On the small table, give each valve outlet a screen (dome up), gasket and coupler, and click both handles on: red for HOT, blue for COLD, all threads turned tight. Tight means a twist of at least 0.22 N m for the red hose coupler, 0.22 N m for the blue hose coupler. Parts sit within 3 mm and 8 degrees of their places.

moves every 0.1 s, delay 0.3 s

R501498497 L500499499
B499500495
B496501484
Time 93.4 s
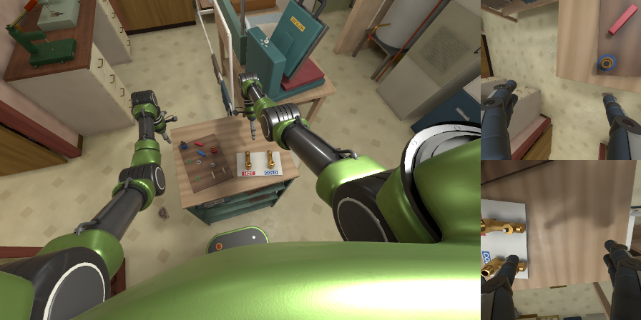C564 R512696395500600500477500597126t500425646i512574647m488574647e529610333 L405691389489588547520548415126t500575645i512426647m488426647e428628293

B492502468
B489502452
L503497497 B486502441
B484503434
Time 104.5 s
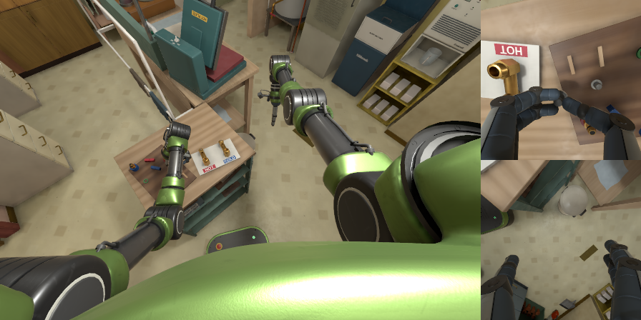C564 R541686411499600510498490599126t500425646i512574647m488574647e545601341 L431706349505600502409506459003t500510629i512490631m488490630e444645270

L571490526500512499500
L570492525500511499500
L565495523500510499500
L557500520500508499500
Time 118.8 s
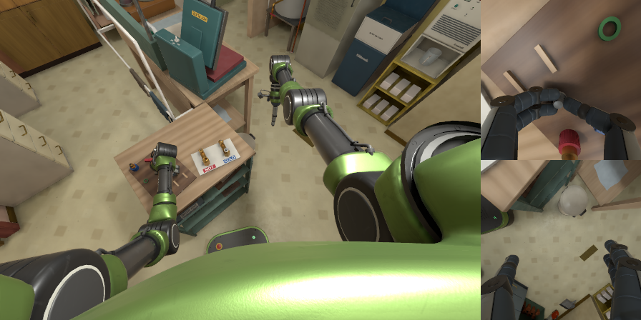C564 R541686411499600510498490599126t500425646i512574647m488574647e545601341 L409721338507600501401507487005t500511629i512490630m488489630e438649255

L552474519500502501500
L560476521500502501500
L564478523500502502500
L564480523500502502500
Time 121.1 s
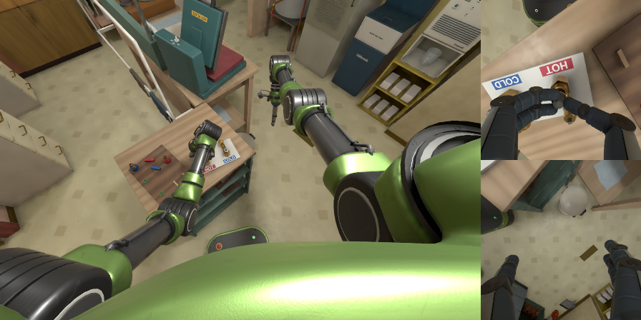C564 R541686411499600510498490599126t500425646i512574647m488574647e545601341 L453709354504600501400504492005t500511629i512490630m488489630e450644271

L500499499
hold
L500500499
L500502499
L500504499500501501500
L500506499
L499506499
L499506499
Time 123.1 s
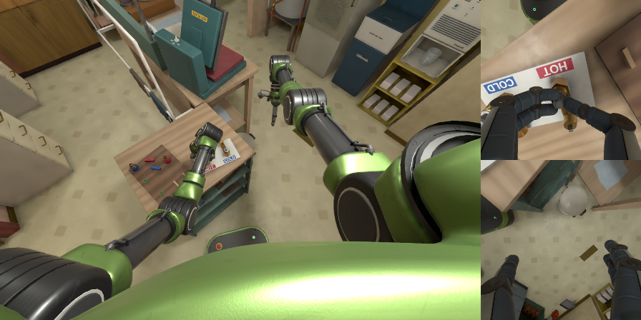C564 R541686411499600510498490599126t500425646i512574647m488574647e545601341 L453713355503600500400503492004t500511629i512490630m488489630e451643272

L499500498500501500500t500500499i500501500m500501500
L499500499500503500500t500502500i500498500m500498500
L500499499500504500500t500503500i500497500m500497500
L500499499500504500500t500504500i500495500m500495500
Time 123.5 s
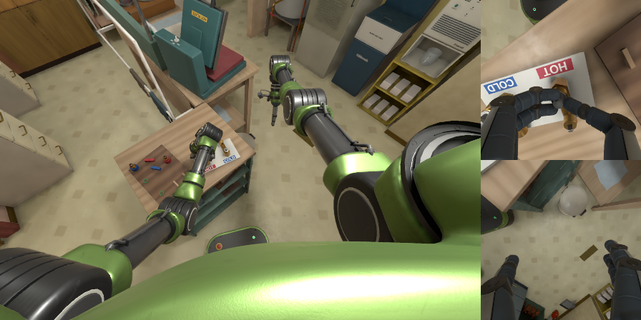C564 R540686411499600510498490599126t500425646i512574647m488574647e545601341 L453712355503600500400503493005t500511629i512490631m488489630e451643272

L500499499501504500500t500508500i500491500m500491500
L499499499501504500500t500510500i500488500m500489500
L499500499500504500500i500491500
L499497499500503500500t500505500m500495500
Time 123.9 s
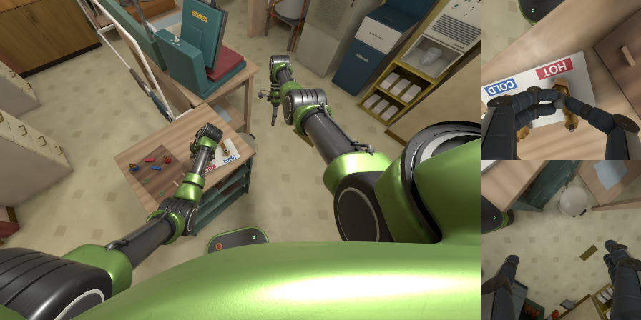C564 R541686411499600510498490599126t500425646i512574647m488574647e545601341 L453712355502600500400502497014t500516629i512486631m488485631e451643271

L500492499
L497485498
L493479496500499500500
L483478493
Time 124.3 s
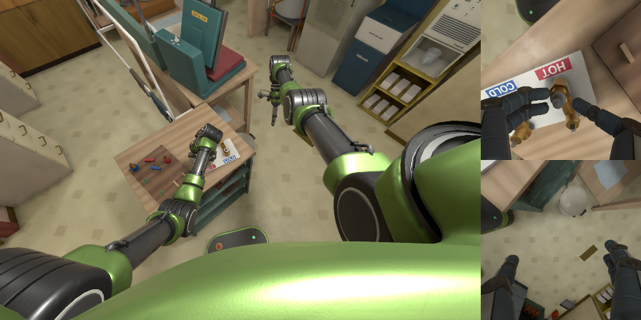C564 R541686411499600510498490599126t500425646i512574647m488574647e545601341 L453712355502600500400502501030t500524629i512477631m488477631e451644270

L471482489500498500500
L457489484
L445496480
L436502477500499501500
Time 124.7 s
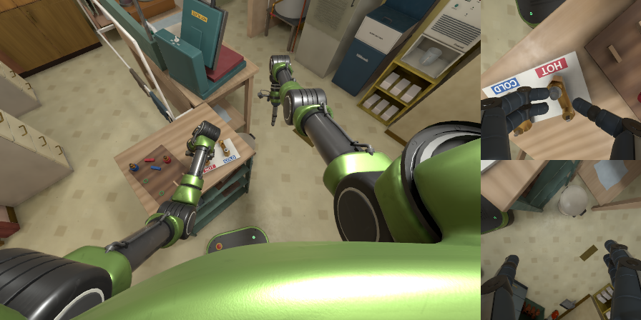C564 R540686411499600510498490599126t500425646i512574647m488574647e545601341 L449706353502600500400502500031t500524629i512477631m488476631e449645268

L432506476500498501500
L431509476
L431511476500498501500
L431511476
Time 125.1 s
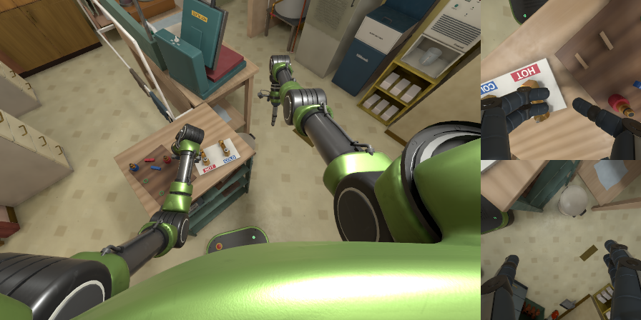C564 R541686411499600510498490599126t500425646i512574647m488574647e545601341 L431706347502600500400502498031t500524629i512477631m488476631e443648261

L431511476
L431512475500499502500
L431513475500498502500
L434514476
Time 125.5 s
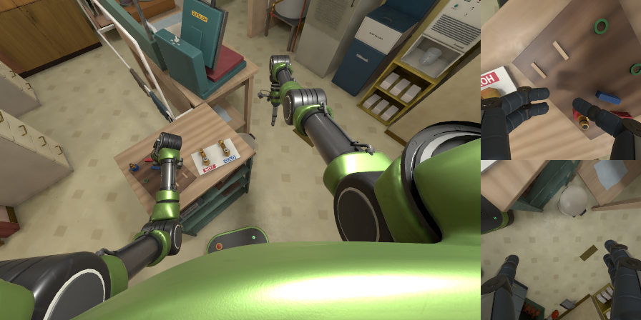C564 R541686411499600510498490599126t500425646i512574647m488574647e545601341 L409709340502600500400502497031t500524629i512477631m488476631e438650255

L439515478
L449515481500499501500
L461515486500498501500
L474514490
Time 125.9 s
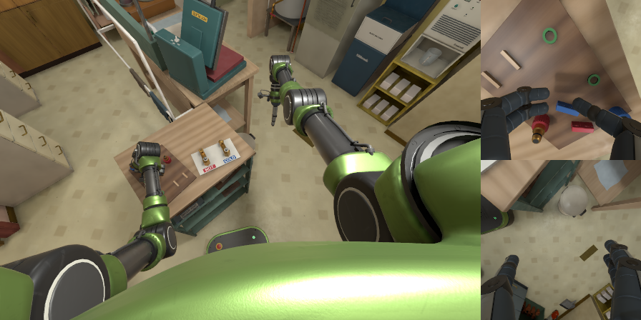C564 R541686411499600510498490599126t500425646i512574647m488574647e545601341 L387714333501600500400501495031t500524629i512477631m488476631e434650253

L485512494
L494509497500499501500
L498506498
L500504499
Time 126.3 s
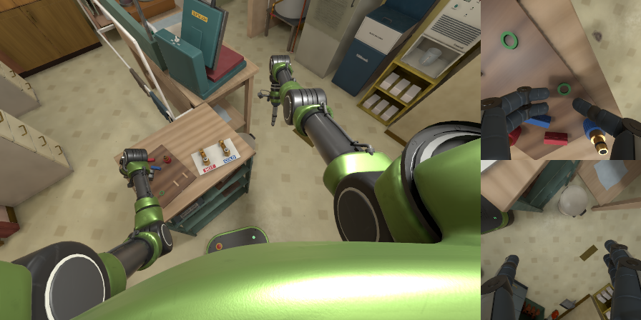C564 R541686411499600510498490599126t500425646i512574647m488574647e545601341 L377718330501600500400501493031t500524629i512477631m488476631e432649254

hold
hold
hold
hold
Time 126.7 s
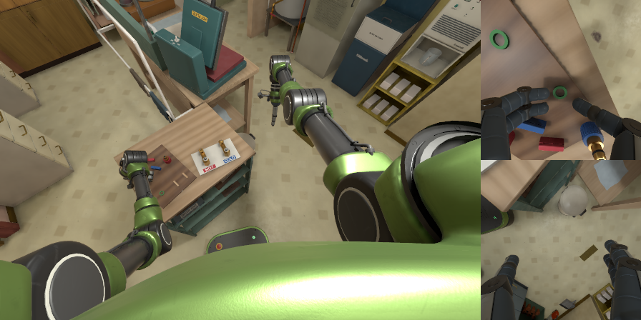C564 R541686411499600510498490599126t500425646i512574647m488574647e545601341 L376720329500600500400500493031t500524629i512477631m488476631e431649254

hold
hold
L501499499
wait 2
L501501499
L501503499
L501505499
L501506499501500500500
L501506499
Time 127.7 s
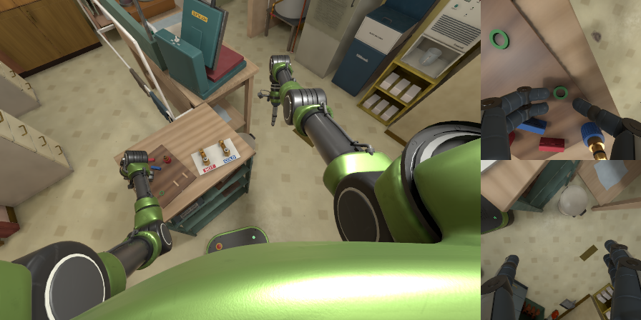C564 R541686411499600510498490599126t500425646i512574647m488574647e545601341 L377721330500600500400500493031t500524629i512477631m488476631e431649254

L501506499
L500506499
L500506499
L500506499
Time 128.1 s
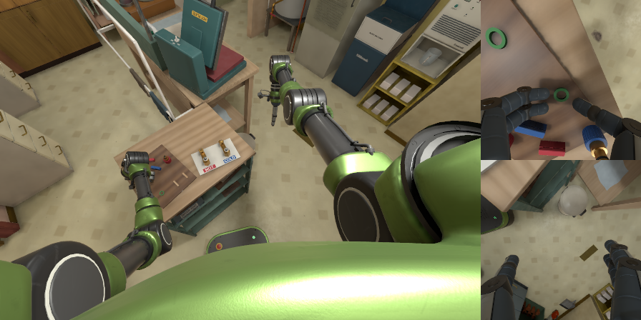C564 R541686411499600510498490599126t500425646i512574647m488574647e545601341 L377723330500600500400500493031t500524629i512477631m488476631e432649254

L500506499
L500506499
L500505499
hold
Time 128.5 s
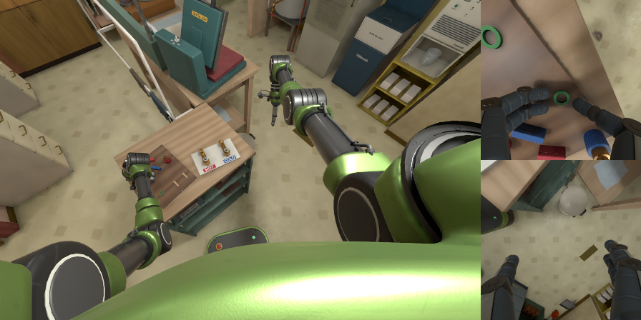C564 R541686411499600510498490599126t500425646i512574647m488574647e545601341 L377725330500600501400500493031t500524629i512477631m488476631e431649254

L501499499t500501501
hold
hold
Lt500501501
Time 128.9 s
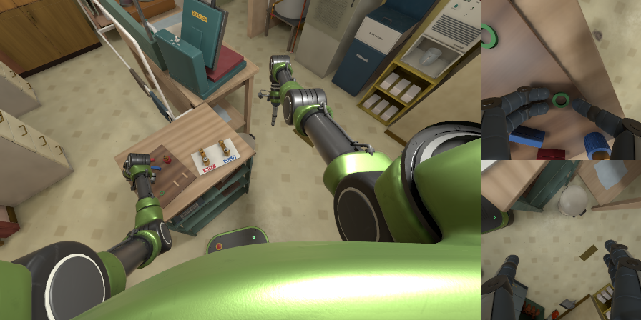C564 R541686411499600510498490599126t500425646i512574647m488574647e545601341 L377726330500600501400500493030t500524629i512477631m488476631e431649255

hold
hold
Lt500495500i500505500m500505500
hold
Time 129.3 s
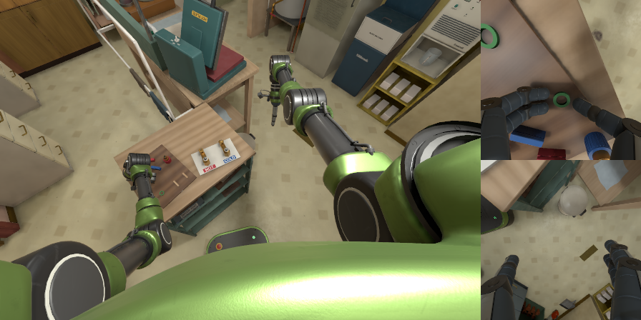C564 R541686411499600510498490599126t500425646i512574647m488574647e545601341 L377725330500600501400500493031t500525630i512477631m488476631e431649254

Lt500495500i500505500m500505500
Lt500495500i500505500m500505500
Lt500495500i500505500m500505500
Lt500495500i500505500m500505500
Lt500495500i500505500m500505500
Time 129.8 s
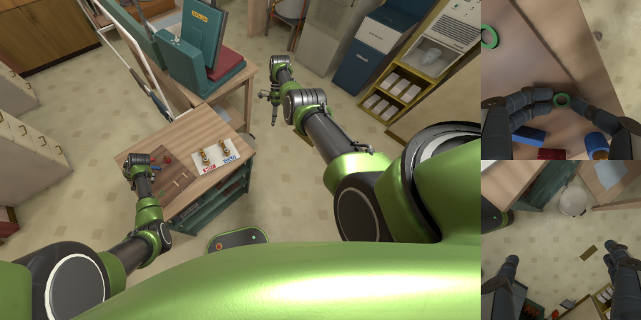C564 R541686411499600510498490599126t500425646i512574647m488574647e545601341 L377726330500600501400500493021t500519629i512482631m488482631e431649254

Lt500500501i500502500m500501500
Lt500499499i500501499m500501499
Lt500497498i500502498m500502498
hold
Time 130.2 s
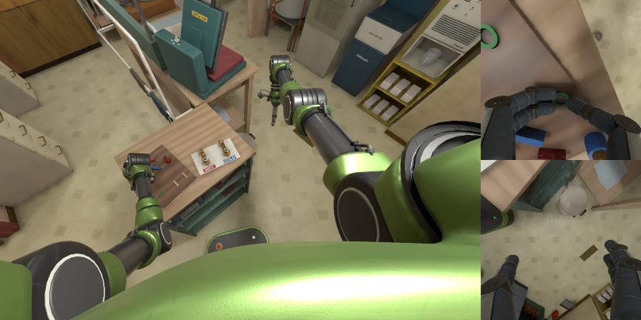C564 R541686411499600510498490599126t500425646i512574647m488574647e545601341 L377725330500600501400500493012t500515629i512486631m488486631e431649254

Li500503499m500503499
Lt500497499
hold
hold
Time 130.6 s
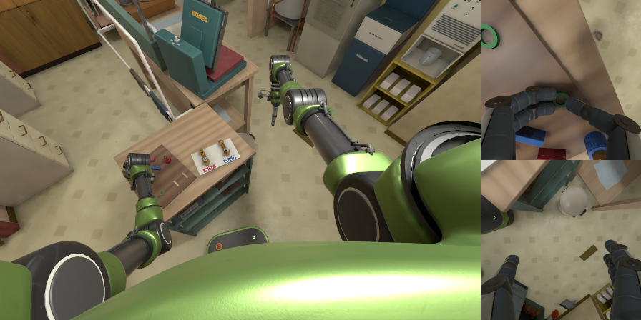C564 R541686411499600510498490599126t500425646i512574647m488574647e545601341 L377725330500600501400500493012t500514628i512486630m488485630e431649254

L500495499
L502489500
L509482503
L520478507
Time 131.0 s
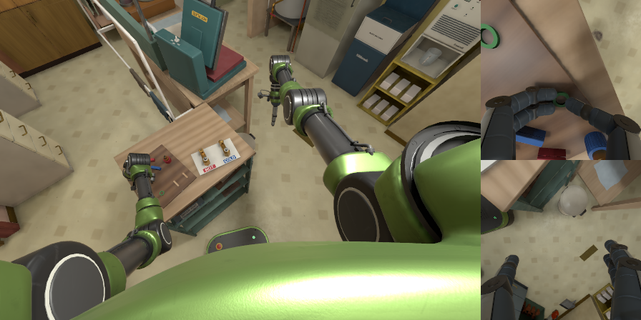C564 R541686411499600510498490599126t500425646i512574647m488574647e545601341 L377725330500600501400500493012t500514629i512486631m488486631e431649254

L536477512
L549477517500501500500
L560479522
L566481524500502500500
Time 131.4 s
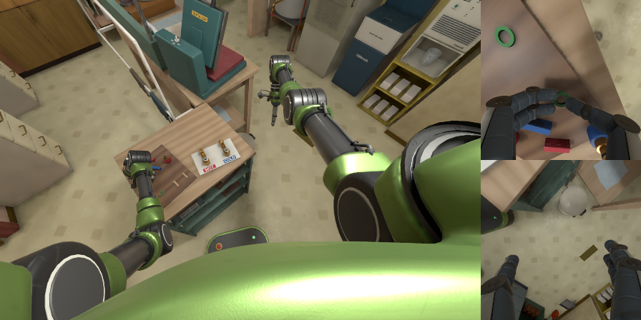C564 R541686411499600510498490599126t500425646i512574647m488574647e545601341 L382719332500600501400500493012t500515629i512487631m488486631e433650253

L569483525
L570484525500502500500
L570485525500502500500
L570486525
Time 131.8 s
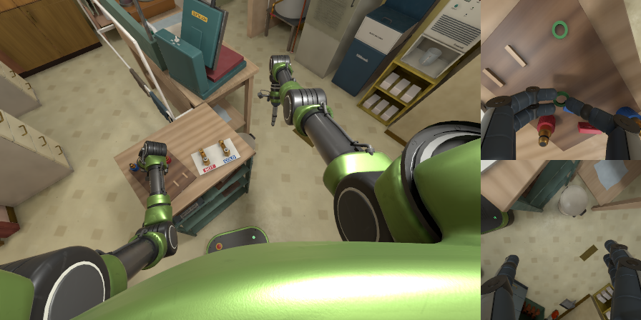C564 R541686411499600510498490599126t500425646i512574647m488574647e545601341 L402713339499600501400499494012t500515629i512487631m488486631e437650255

L570486525500502499500
L570486525500502499500
L570485526500502499500
L570485525499502500500
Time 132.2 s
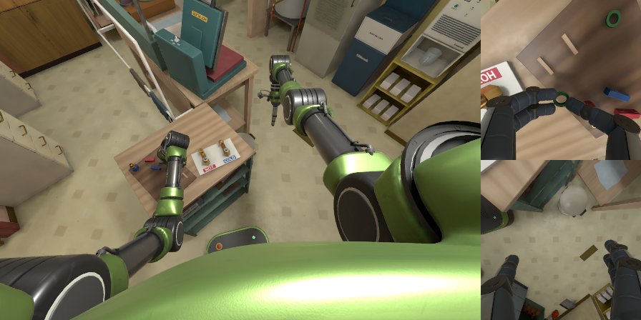C564 R541686411499600510498490599126t500425646i512574647m488574647e545601341 L424709347499600501400499496012t500515629i512487631m488486631e442648261

L570485525499502500500
L570486525500502500500
L570487525500502499500
L569489525500502499500
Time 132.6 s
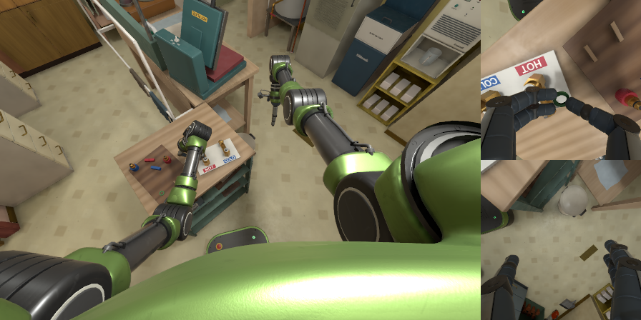C564 R541686411499600510498490599126t500425646i512574647m488574647e545601341 L446705356498600500400498498012t500515629i512487631m488486631e449644270

L564492523
L557497519500501500500
L543504514
L530510509
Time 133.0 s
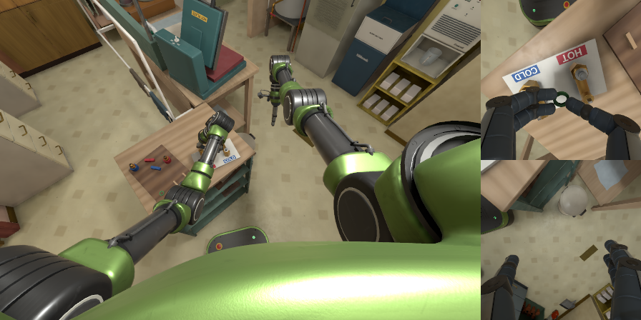C564 R540686411499600510498490599126t500425646i512574647m488574647e545601341 L468701364499600500400499500012t500515629i512487631m488486631e459636282

L516513505
L507512502
L502509500
hold
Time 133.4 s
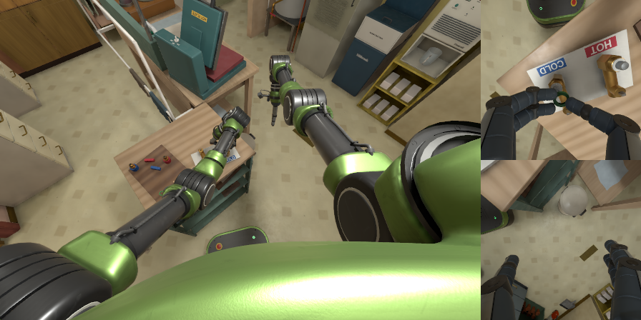C564 R540686411499600510498490599126t500425646i512574647m488574647e544601340 L480704368498600500400498501012t500515629i512487631m488486631e466628289

L499502498
hold
L499500498
hold
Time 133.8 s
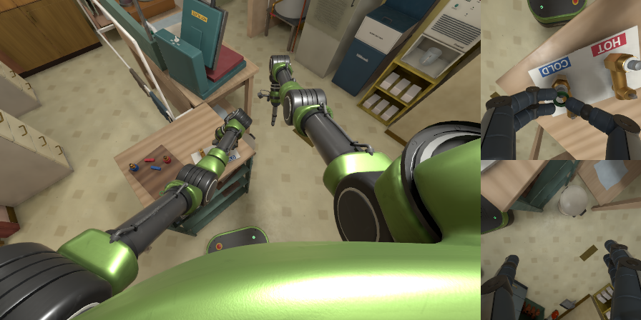C564 R540686411499600510498490599126t500425646i512574647m488574647e545602340 L481706368498600500400498501012t500515629i512487631m488486631e467627291

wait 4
L498498498
hold
Lt500496498
hold
hold
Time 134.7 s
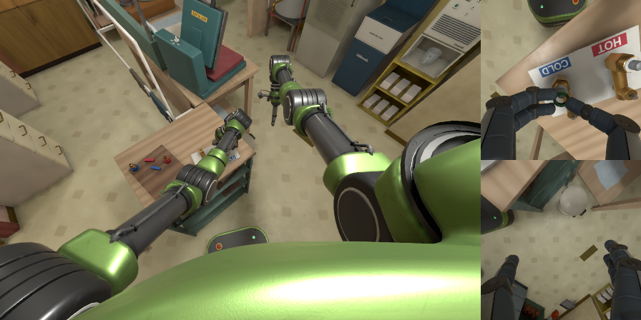C564 R540686411499600510498490599126t500425646i512574647m488574647e545601340 L480706368499600500400499501012t500515629i512487631m488486631e467627291

L499500498501501500500
L499501498502501501500
L500501498502500502500
L500502498502500503500
L500503498502500503500
L499504498
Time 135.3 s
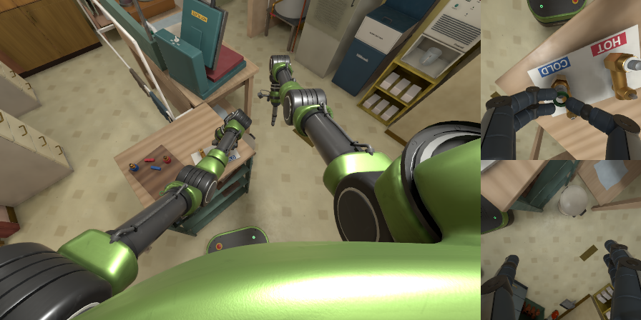C564 R540686411499600510498490599126t500425646i512574647m488574647e545601340 L480707368498600501400498502011t500515629i512486631m488486631e467628290

L499504498
L499505498
L499505498
L499505498
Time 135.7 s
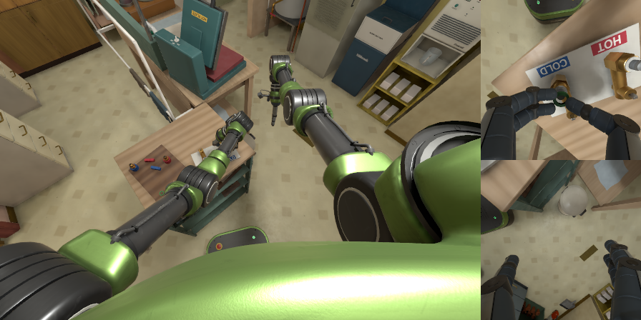C564 R540686411499600510498490599126t500425646i512574647m488574647e545601340 L480708368495600503400495501011t500515629i512486631m488486631e467628290

L499505498
L499505498
L499505499
L499505498
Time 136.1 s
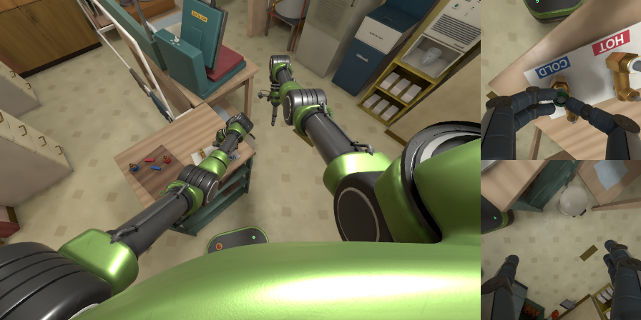C564 R540686411499600510498490599126t500425646i512574647m488574647e545601340 L480710368495600503400495502011t500515629i512486631m488486631e468627291

L499504498
hold
hold
L499501498
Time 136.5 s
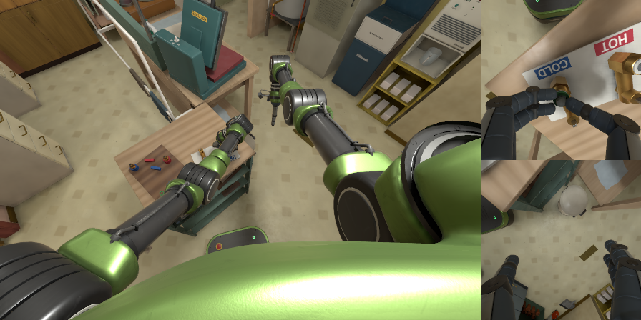C564 R540686411499600510498490599126t500425646i512574647m488574647e545601340 L480712368495600503400495501011t500514629i512486631m488486631e468626292

hold
hold
L499499498
hold
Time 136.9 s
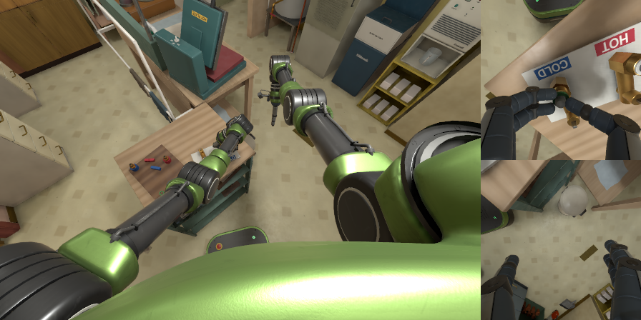C564 R540686411499600510498490599126t500425646i512574647m488574647e545601341 L480712368495600503400495501012t500514628i512486631m488485631e468625292

hold
hold
hold
hold
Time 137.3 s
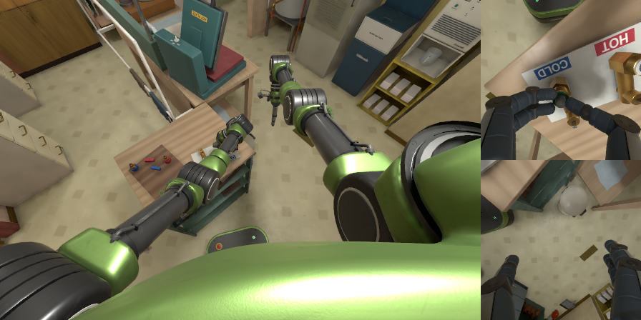C564 R540686411499600510498490599126t500425646i512574647m488574647e545601341 L480712368495600503400495501012t500514628i512486631m488485631e468626292

L499499498500501500500t500498499i500502499m500502499
L499499498500502500500t500499500i500501500m500501500
L499499498500503500500t500501500i500499500m500499500
L499499498500504500500t500503500i500497500m500497500
L499499498500504500500t500505500i500495500m500495500
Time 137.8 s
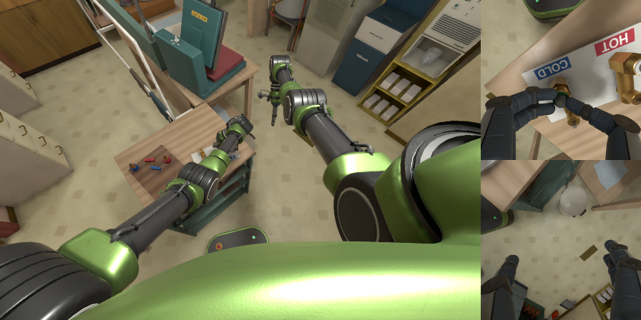C564 R540686411499600510498490599126t500425646i512574647m488574647e545601341 L480712368495600503400495502012t500514628i512486631m488485631e468626292

L500499498500504500500t500507500i500492500m500493500
L500499499501504500500t500508501i500492500m500493500
L499498499501504500500
L499494499i500497500
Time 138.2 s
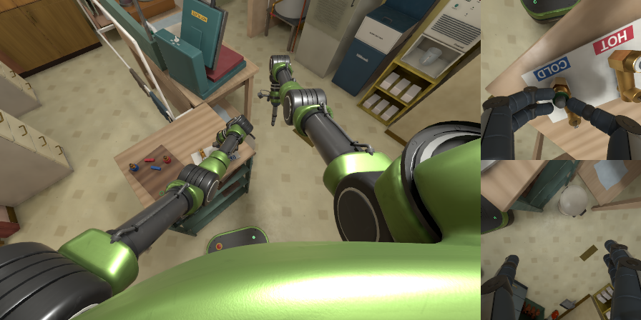C564 R540686411499600510498490599126t500425646i512574647m488574647e545601340 L480712368495600503400495506020t500519629i512482631m488481631e468627290

L498488498
L494481495500500500500
L488477491
L477479483500499500500
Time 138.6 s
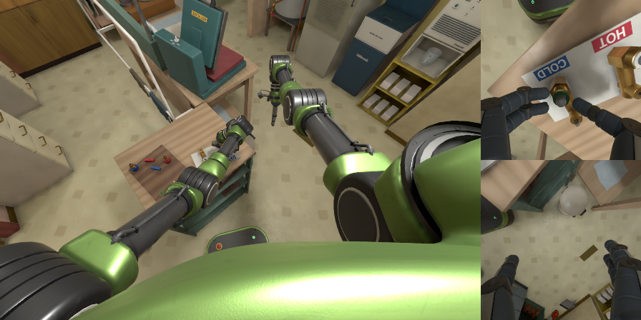C564 R540686411499600510498490599126t500425646i512574647m488574647e545601340 L480711368495600504401495510031t500524629i512476631m488477631e467629289

L465484474
L452492465499499499500
L444498460499499499500
L439504457499499499500
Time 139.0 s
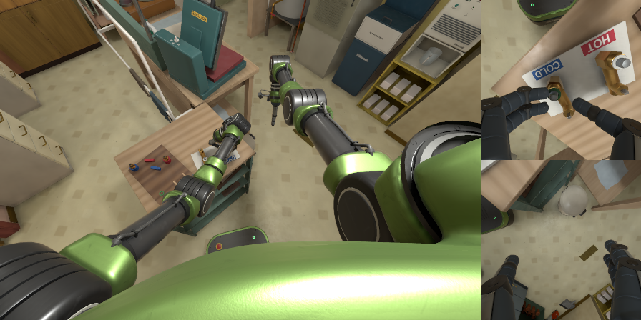C564 R540686411499600510498490599126t500425646i512574647m488574647e544601340 L475704364495600504401495509031t500524629i512476631m488476631e462636281

L438507456499499499500
L438509455499499499500
L438510455499499499500
L438510456
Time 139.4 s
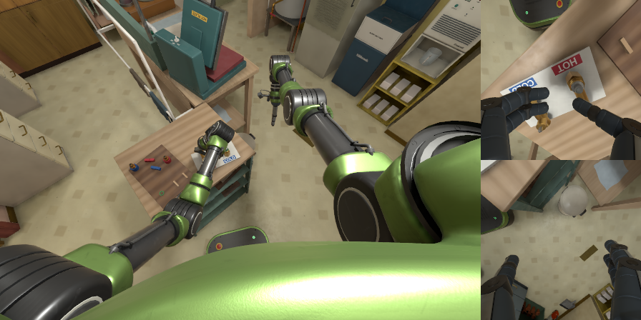C564 R540686411499600510498490599126t500425646i512574647m488574647e545601341 L457705352497600503400497508031t500524629i512476631m488476631e452646266

L438510456499499499500
L438510456
L439511456499499499500
L439511456
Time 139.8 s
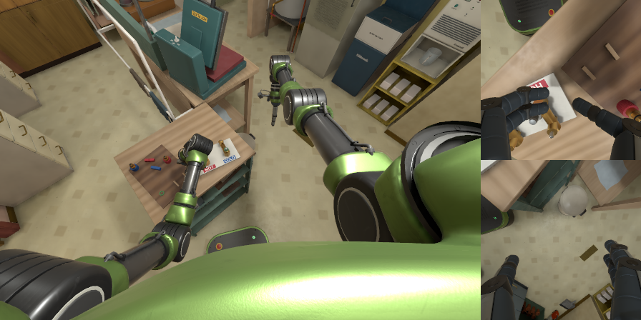C564 R541686411499600510498490599126t500425646i512574647m488574647e545601341 L437708339498600502400498507031t500524629i512476631m488476631e444651250

L439512456500499500500
L442513458500498500500
L447514461
L457515469
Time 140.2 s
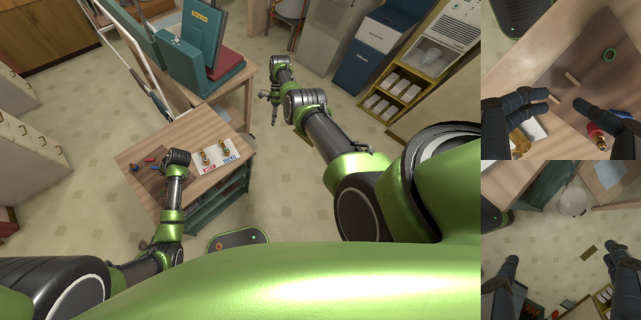C564 R541686411499600510498490599126t500425646i512574647m488574647e545601341 L418712325500600501400500506031t500524629i512476631m488476631e442652237

L468515476499499500500
L480513485
L490511492
L496509496500499501500
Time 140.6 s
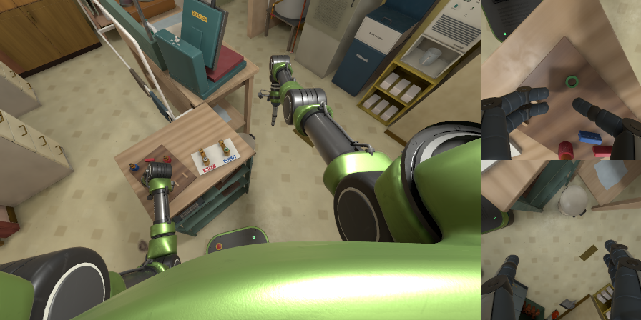C564 R541686412499600510498490599126t500425646i512574647m488574647e545601341 L403716315500600500400500505031t500524629i512476631m488476631e443653231

L499506498
hold
L500501499
hold
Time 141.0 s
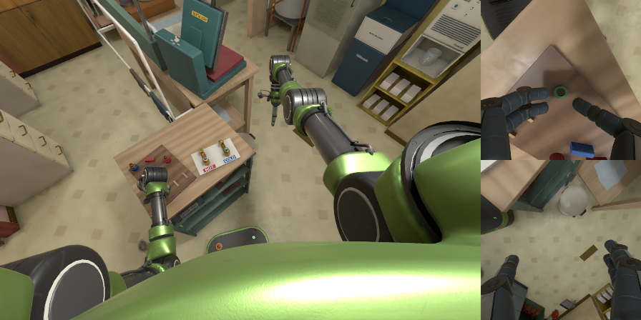C564 R541686411499600510498490599126t500425646i512574647m488574647e545601341 L400720313500600500400500504031t500524629i512476631m488476631e443653230

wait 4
L501500499
hold
hold
hold
L500500500
L500502500
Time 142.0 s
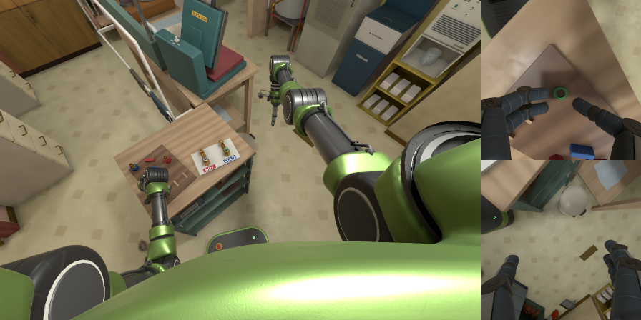C564 R541686411499600510498490599126t500425646i512574647m488574647e545601341 L400720313500600500400500504031t500524629i512476631m488476631e443653230

L500504500
L501506500
L501507500
L500507500
L500506500
L500506499
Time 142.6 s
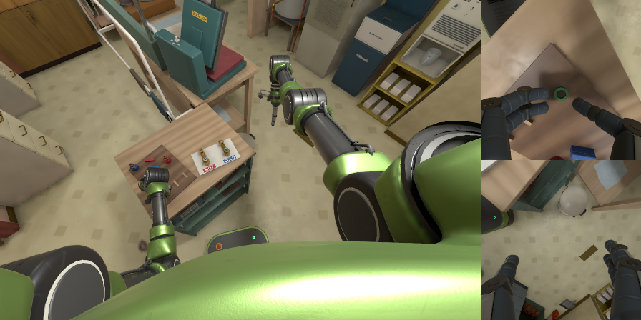C564 R541686411499600510498490599126t500425646i512574647m488574647e545601341 L400722313500600500400500504031t500524629i512476631m488476631e442653231

L500506499
L500506499
L500506499
L500506499
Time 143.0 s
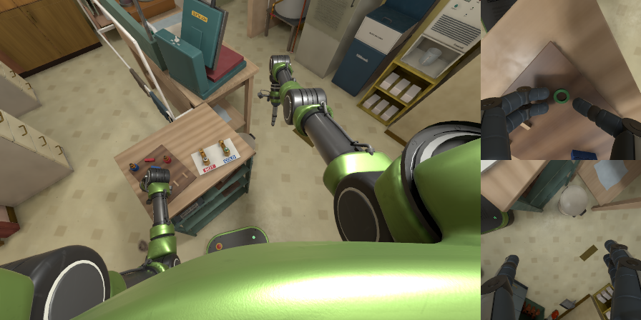C564 R541686411499600510498490599126t500425646i512574647m488574647e545601341 L401724314500600500400500504031t500524629i512476631m488476631e442653231

L500505499
L500499499
hold
Lt500501501
